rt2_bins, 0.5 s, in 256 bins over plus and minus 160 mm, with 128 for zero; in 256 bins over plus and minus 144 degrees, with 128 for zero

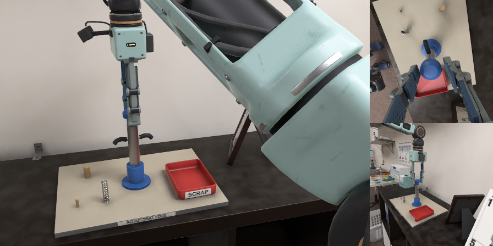R 639 126 194, 1 1 -100, 100 5 1, 49. Camera -97 190 466, 90 -22 -38, -25 -97 -1

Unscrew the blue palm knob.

0 128 128 128 128 129 75 164
